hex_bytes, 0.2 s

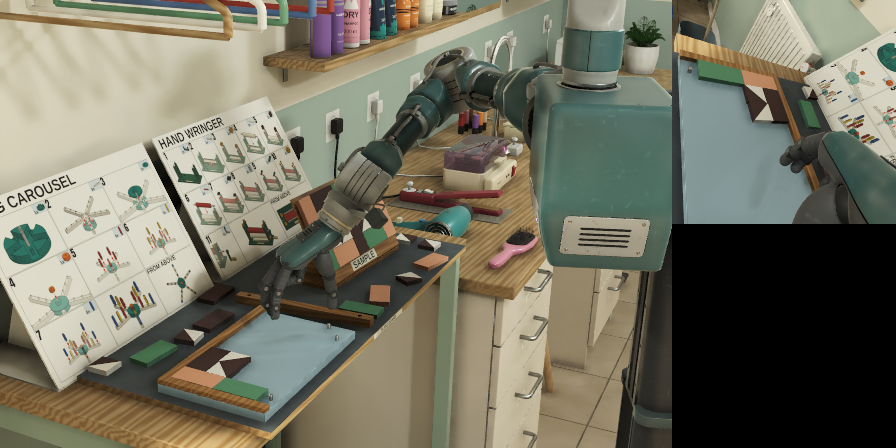R -47 653 1410, -2 100 -1, -93 -2 -37, 84, tips 15 -3 125, 24 96 125, 7 96 125, -10 40 66, -22 39 60. Base. Camera 1609, 0 34 94, 100 -1 0

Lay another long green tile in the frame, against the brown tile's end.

74D6C57FC7F67FB9D21FC800800800800800800800800800800800800800800800800800800
